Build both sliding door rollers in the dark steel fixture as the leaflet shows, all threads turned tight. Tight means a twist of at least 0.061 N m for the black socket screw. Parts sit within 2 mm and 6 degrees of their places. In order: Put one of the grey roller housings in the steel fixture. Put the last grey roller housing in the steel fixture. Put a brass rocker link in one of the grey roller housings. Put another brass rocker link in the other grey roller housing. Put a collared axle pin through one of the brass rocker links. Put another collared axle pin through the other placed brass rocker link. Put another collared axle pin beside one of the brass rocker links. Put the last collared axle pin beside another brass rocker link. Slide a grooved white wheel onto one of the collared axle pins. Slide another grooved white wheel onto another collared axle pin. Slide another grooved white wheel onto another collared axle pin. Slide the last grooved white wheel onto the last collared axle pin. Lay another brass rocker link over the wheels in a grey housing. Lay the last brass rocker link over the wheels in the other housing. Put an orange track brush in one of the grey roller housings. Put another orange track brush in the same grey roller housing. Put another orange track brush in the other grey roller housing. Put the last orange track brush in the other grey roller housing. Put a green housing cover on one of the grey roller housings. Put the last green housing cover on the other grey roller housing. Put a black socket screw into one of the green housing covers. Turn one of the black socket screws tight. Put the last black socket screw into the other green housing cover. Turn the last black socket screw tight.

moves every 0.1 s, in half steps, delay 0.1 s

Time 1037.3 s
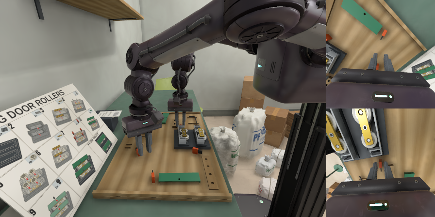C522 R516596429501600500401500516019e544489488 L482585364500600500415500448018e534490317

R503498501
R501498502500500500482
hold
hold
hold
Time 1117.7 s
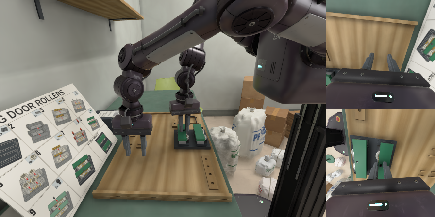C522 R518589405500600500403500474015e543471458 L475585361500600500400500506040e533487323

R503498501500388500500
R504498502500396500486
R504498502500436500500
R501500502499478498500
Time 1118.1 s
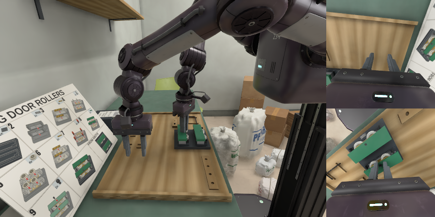C522 R518589405500600500455500411015e545467455 L475585361500600500400500506040e533487323

hold
hold
hold
hold
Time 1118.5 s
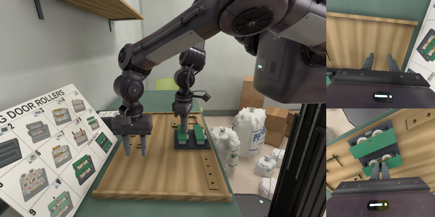C522 R518589405501600500464500407007e546467454 L475585361500600500400500506040e533487323

hold
R503498501501548502500
R503498501501598502500
R501498502498612501500
R501498502498612501500
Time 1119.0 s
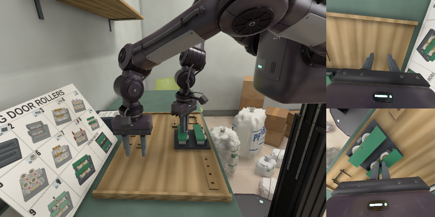C522 R518589405500600500425500434007e544469457 L475585361500600500400500506040e533487323

R503498501500612500500
R503498501500612500500
R503498501500612500500
R503498501500614500500
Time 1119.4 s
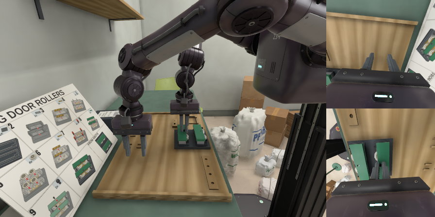C522 R518589405500600500401500514007e541477463 L475585361500600500400500506040e533487323

R501498502500614500500
R501498502500612500500e493528511
R503498501501612502500
R503498501501614502500
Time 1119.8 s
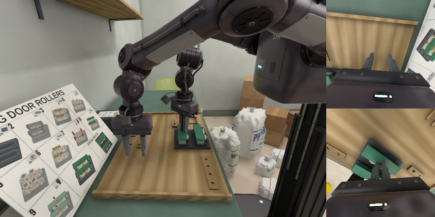C522 R518589405500600500448500585007e539484468 L475585362500600500400500506040e533487323

R503500501500614500500
R501500502500612500500
R501498502500612500500e498514504
R501498502500614500500e499502498
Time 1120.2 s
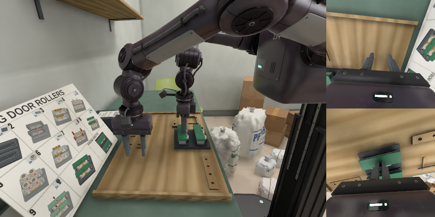C522 R518589405500600500532500595007e537492471 L475585362500600500400500506040e533487323

R503500501500614500500e499504498
R503500501500612500500e500500496
R503498501500612500500e500500496
R503498501500614500500e499502498
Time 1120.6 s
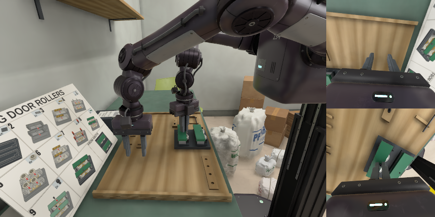C522 R518589405500600500593500536007e538491471 L475585362500600500400500506040e533487323

R503498501500614500500e499502498
R503498501500612500500e499502498
R503498501500612500500e500500500
R503498501500612500500e500500500
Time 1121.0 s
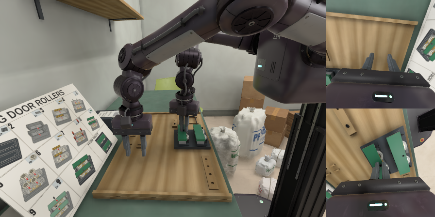C522 R518589405500600500587500452007e537492471 L475585362500600500400500506040e533487323

R503498501500614500500
R501498502500606500510
R501500502500564500508e498516504
R503498501500522500500
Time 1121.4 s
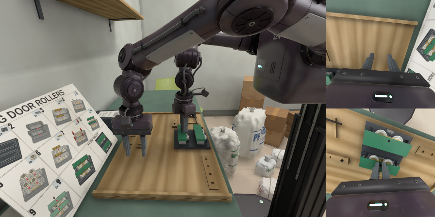C522 R518589405500600500526500404007e537495472 L475585361500600500400500506040e533487323

hold
hold
hold
hold
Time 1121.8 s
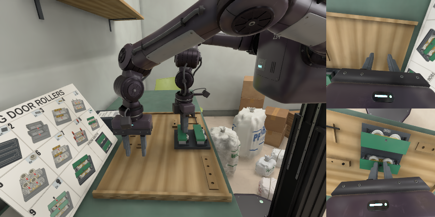C522 R518589405500600500522500403015e537495471 L475585361500600500400500506040e533487323

hold
R501500502500450500500
R501500502500402500500e502476492
R503498501498388501500
R503498501500388500500
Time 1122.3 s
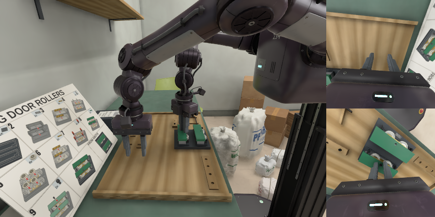C522 R518589405500600500565500424015e537492471 L475585362500600500400500506040e533487323

R504498502500388500500e504472483
R501498502500388500500
R501498502500386500500e506470482
R503498501500386500500
